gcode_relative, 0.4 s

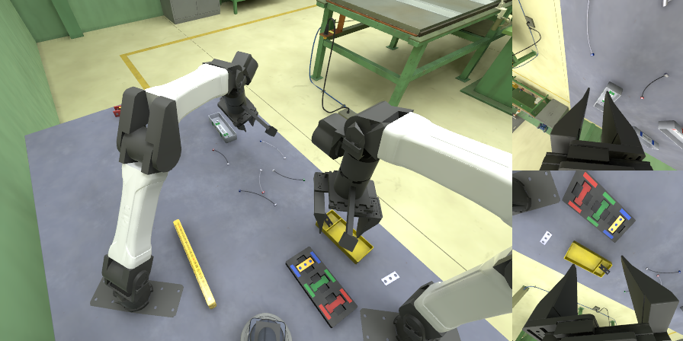R 203 -133 139, -2 -1 -100, 2 100 -1, 75. L 560 113 102, 51 4 -86, -64 69 -35, 26. Camera -83 9 642, 65 8 -76, 12 -99 0

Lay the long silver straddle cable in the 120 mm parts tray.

T1 G91 G1 X0.0 Y-0.1 Z0.0
T2 G91 G1 X-36.9 Y-81.7 Z-9.8 A3.7 B1.5 C-12.4 S30.5
